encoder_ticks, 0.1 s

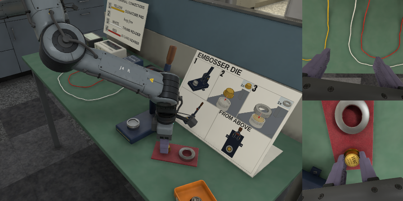R joints -5 39 2 63 -57 -41 -91, 309 -531 29, 0 0 -100, -67 -75 0, 30. L joints -28 -1 2 127 42 -96 134, 260 294 195, 7 -7 -99, -3 -100 7, 94. Torso joints 652. Base. Camera -87 -1030 655, 46 69 -56, 83 -56 0
1986,2497,2074,2768,1398,1582,1011,30,1726,2033,2076,3493,2530,951,3571,94,652,0,0,2048

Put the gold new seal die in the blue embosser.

1950,2502,2134,2853,1318,1553,1097,0,1726,2033,2075,3492,2530,951,3571,94,653,0,0,2048
